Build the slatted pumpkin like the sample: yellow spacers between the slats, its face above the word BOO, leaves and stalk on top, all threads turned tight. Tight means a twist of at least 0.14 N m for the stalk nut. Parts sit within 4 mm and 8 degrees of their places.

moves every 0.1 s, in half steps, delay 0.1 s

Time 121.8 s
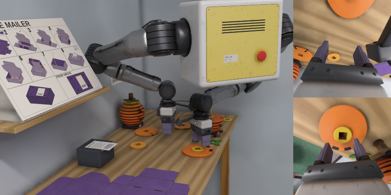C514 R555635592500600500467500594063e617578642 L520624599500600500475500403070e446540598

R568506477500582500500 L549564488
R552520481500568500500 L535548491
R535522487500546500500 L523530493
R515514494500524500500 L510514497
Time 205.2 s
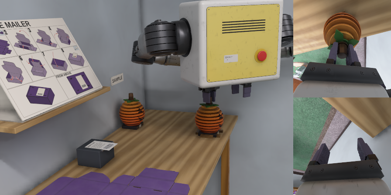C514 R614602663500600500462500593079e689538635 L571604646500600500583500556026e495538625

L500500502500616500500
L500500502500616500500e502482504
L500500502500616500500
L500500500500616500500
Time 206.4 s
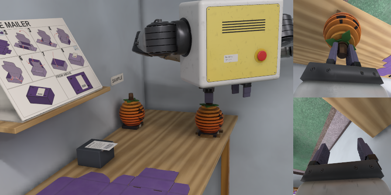C514 R614602663500600500462500593079e689537635 L571604646500600500469500405026e497529627

L500498500500618500500
L500498500500616500500e502486502
L500498500500616500500
L500498500500616500500
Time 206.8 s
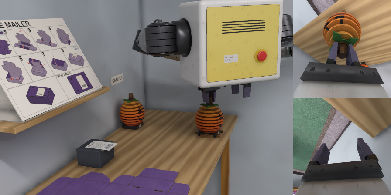C514 R614602663500600500462500593079e689538635 L571604646500600500408500460026e498527628

L500498500500618500500e504488501
L500498500500616500500
L500498500500616500500
L500498500500610500510
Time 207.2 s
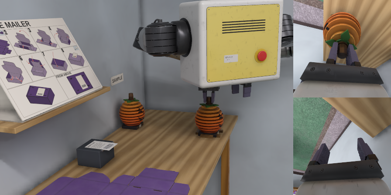C514 R614601663500600500462500593079e689537635 L571604646500600500409500540026e499525628

L500498500500576500508
L500498500500538500500
L500498500500508500500
L500500500500486500500e500494500
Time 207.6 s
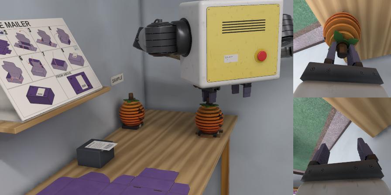C514 R614602663500600500462500593079e689537635 L571604646500600500443500582036e499525628

L500500500500444500500
L500500500500408500500
L500502500500388500500e500504500
L500500498500384500500
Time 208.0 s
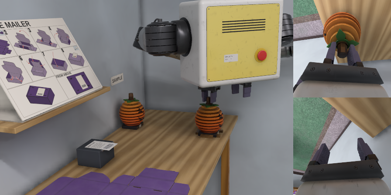C514 R614602663500600500462500593079e689537635 L571604646500600500419500558034e498525628

L500500500500384500500
L500500500500384500500e496508499
L498500500498384500500
L500500500498384500500
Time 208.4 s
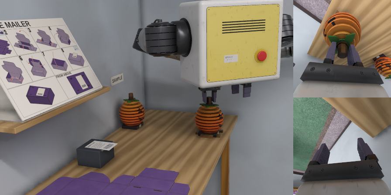C514 R614602662500600500462500592079e689538635 L571604646500600500402500480034e498526628

L500500500500384500500e496506499
L500500500500384500500
L500500500500384500500
L500502500500384500500e498510498
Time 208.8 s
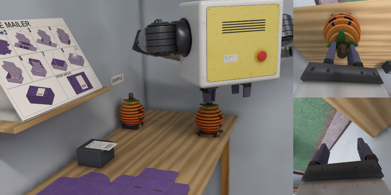C514 R614602663500600500462500593079e689537635 L571604646500600500449500414034e497528627

L500500500500384500500
L500500500500384500500
L500500500500384500500e498512498
L500500500500384500500
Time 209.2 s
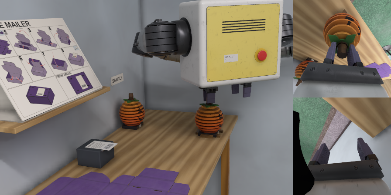C514 R614602663500600500462500593079e689537635 L571604646500600500529500404034e496531627

L500500500500382500500e498510498
L500500500500384500500
L500500500500384500500
L500500500500384500500e496514497
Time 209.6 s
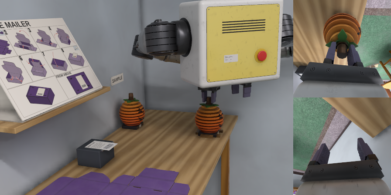C514 R614602663500600500462500592079e689537635 L571604646500600500590500456034e496533626

L500500500500384500500
L500500500500382500500
L500500500500382500500e498516496
L500500500500384500500
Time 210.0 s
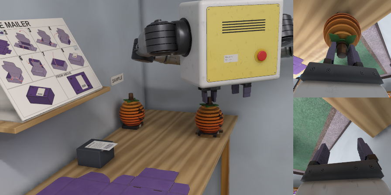C514 R614602663500600500462500593079e689537635 L571604646500600500593500537034e495537626

L500500500500384500500
L500500500500390498485e495518495
L500500500500424500500
L500500500500462500500
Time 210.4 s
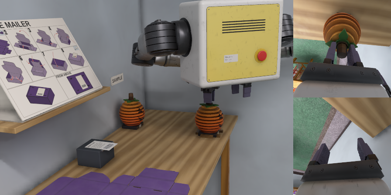C514 R614602663500600500462500593079e689537635 L571604646500600500536500593034e494541625

hold
hold
L500500500500500500500
hold
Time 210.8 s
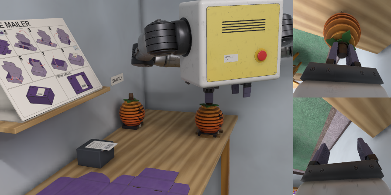C514 R614602663500600500462500593079e689537635 L571604646500600500520500598026e494541624

L500500500500500500490
hold
hold
L500500500500506500500
L500500500500518500500
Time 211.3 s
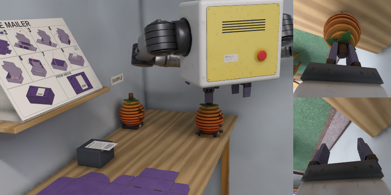C514 R614602663500600500462500593079e689537635 L571604646500600500520500598026e494541624

L500500500500550500500
L500500500500584500500
L500500500500604500500e503478506
L500500500500608500500
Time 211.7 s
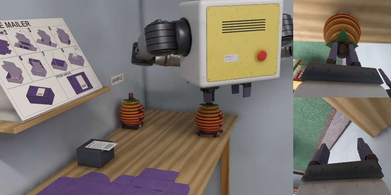C514 R614602663500600500462500592079e689537635 L571604646500600500559500581026e494540625

L500500500500606500500
L500500500500606500500e505482505
L500500500500608500500
L500500500500608500500
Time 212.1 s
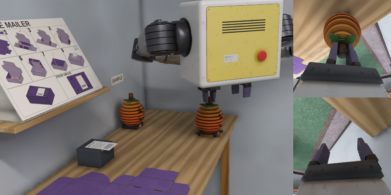C514 R614602662500600500462500592079e689537635 L571604646500600500598500518026e495536626

L500500500500608500500e504484503
L500500500500606500500
L500498500500606500500
L500498500500608500500e506488503
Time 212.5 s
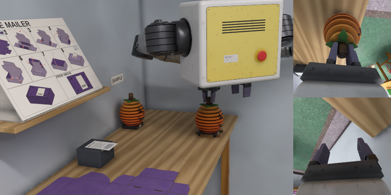C514 R614602663500600500462500593079e689538635 L571604646500600500583500445026e496533627

L500498500500608500500
L500498500500608500500e506486503
L500498500500606500500
L500498500500606500500
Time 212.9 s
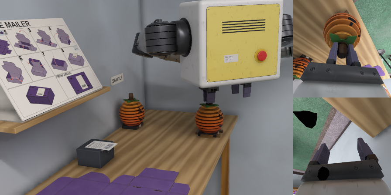C514 R614602663500600500462500593079e689537635 L571604646500600500521500402026e496530627

L500498500500608500500e502488502
L500498500500608500500
L500498500500608500500e502486502
L500498500500608500500
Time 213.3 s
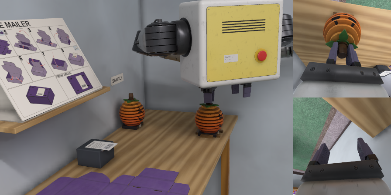C514 R614602663500600500462500593079e689537635 L571604646500600500448500415026e497528627

L500498500500608500500
L500498500500602500500e502486502
L500498500500584500500
L500498500500562500500
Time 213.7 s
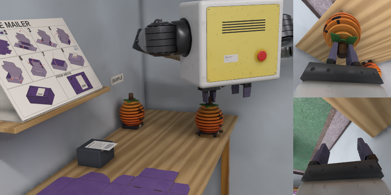C514 R614602662500600500462500592079e689538635 L571604646500600500404500472026e498527628

L500498500500552500500
L500498500500550500500
L500498500500548500500
L500498500500548500500
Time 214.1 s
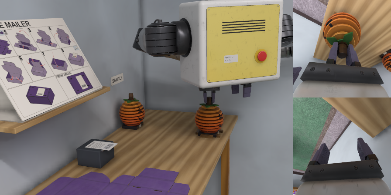C514 R614602662500600500462500592079e689538635 L571604646500600500400500510026e498526628

L500498500500548500500
L500498500500550500500e504490501
L500498500500550500500
L500498500500548500500
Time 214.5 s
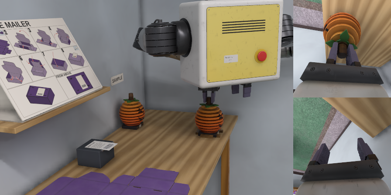C514 R614602663500600500462500593079e689538635 L571604646500600500409500542026e498525628

L500498500500536500500
L500498500500522500500
L502498500500512500500
hold
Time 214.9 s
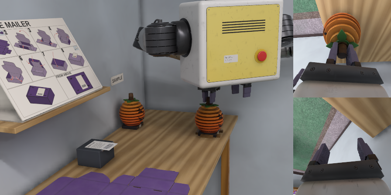C514 R614602662500600500462500593079e689538635 L571604646500600500421500561026e498525628

hold
L502498500500502500510
hold
hold
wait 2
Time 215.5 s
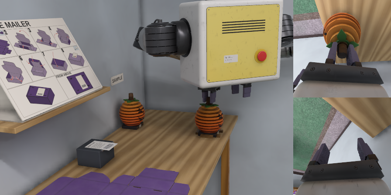C514 R614602662500600500462500593079e689538635 L571604646500600500422500562033e499525628

L498500500500500500500
L498500500500500500534
L500498500
L500492500
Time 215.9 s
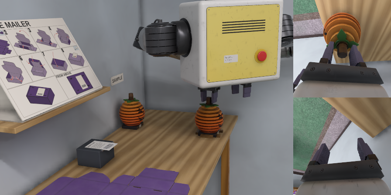C514 R614602663500600500462500593079e689538635 L571604646500600500422500562049e499525628

L500474500
L498456500
L500434500
L496422499e486448498
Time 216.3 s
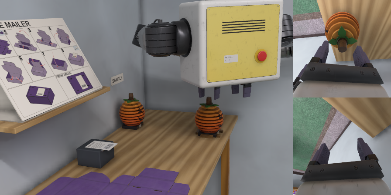C514 R614602663500600500462500592079e689538635 L571597646500600500422500562070e498522628

L481430494e471446494
L458448489
L429474483
L406490476
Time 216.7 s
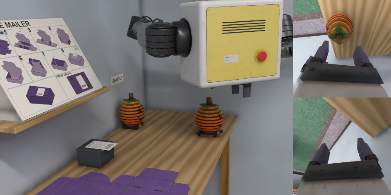C514 R614602663500600500462500592079e689538635 L566584644500600500422500562070e492512627

L396502473e403484466
L400500475
L421500480
L446500487
